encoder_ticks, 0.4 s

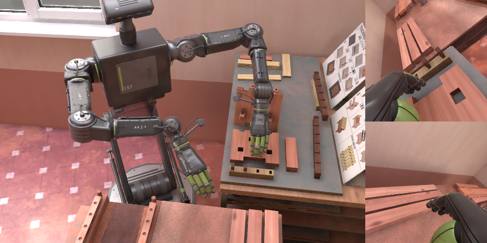R joints 89 11 -97 88 41 -65 87, 578 78 955, 19 15 -97, 97 12 21, 96, tips 15 -12 123, 21 106 124, 4 106 125, -13 107 122, -28 104 102. L joints 21 91 -42 112 92 -34 -14, 399 389 863, -1 0 -100, -86 51 1, 96, tips 15 12 123, 21 -106 124, 4 -106 125, -13 -107 122, -28 -104 102. Torso joints 407. Base. Camera 1369 -255 1972, -72 25 -65, 36 93 -4
3060,2170,947,3048,2509,1309,3032,96,15,-12,123,21,106,124,4,106,125,-13,107,122,-28,104,102,2283,3087,1568,3318,3091,1663,1889,96,15,12,123,21,-106,124,4,-106,125,-13,-107,122,-28,-104,102,407,0,0,2048

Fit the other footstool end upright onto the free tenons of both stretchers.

3060,2170,947,3048,2509,1309,3032,96,15,-12,123,21,106,124,4,106,125,-12,106,122,-28,104,102,2274,3079,1560,3316,3073,1678,1895,96,15,12,122,21,-106,124,4,-106,125,-13,-107,122,-28,-104,103,407,0,0,2048
